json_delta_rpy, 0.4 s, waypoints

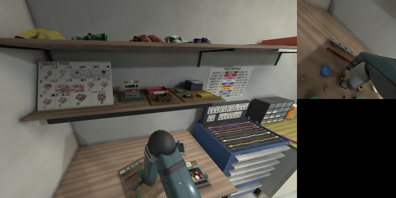R 482 210 25, -2 7 -100, 95 32 0, 15, tips 15 24 125, 15 64 126, 7 44 72. Base. Camera 33 169 872, 92 -4 -39, -4 -100 0

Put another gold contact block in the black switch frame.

{"arm": {"position": {"x": 0.1, "y": -0.2, "z": -0.1}, "rotation": {"roll": 0.0, "pitch": 0.0, "yaw": 0.2}, "grip": 0.20, "thumb": {"thumb_x": -0.1, "thumb_y": -0.9, "thumb_z": -0.5}, "index": {"index_x": 0.1, "index_y": 6.2, "index_z": -0.1}, "middle": {"middle_x": 0.0, "middle_y": 0.0, "middle_z": 1.0}}, "base": {"forward": 0.2, "left": 0.0, "turn_left": 0.0}}
